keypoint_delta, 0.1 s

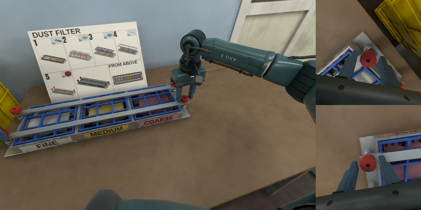R 103 381 455, 0 100 0, -93 0 -36, 42. L -483 382 286, 0 100 0, -79 0 61, 42. Base. Head -17 43. Camera 457, 0 68 73, 100 0 0

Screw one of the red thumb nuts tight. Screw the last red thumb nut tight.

R500501500497500506503500494 L500500500496500495504500506 B500500500
